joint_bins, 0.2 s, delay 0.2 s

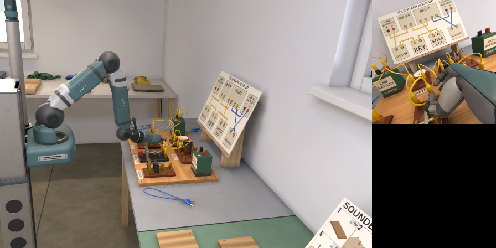R joints -11 44 130 -61 71, 596 138 65, 54 68 -49, 78 -62 1, 12, tips 17 28 106, 18 66 108, 6 43 74. Torso joints 649. Base. Camera 38 -1443 755, 39 86 -33, 92 -39 7

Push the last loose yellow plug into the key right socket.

127 125 122 147 117 33 128 128 128 128 128 128 128 128 128 128 128 128 128
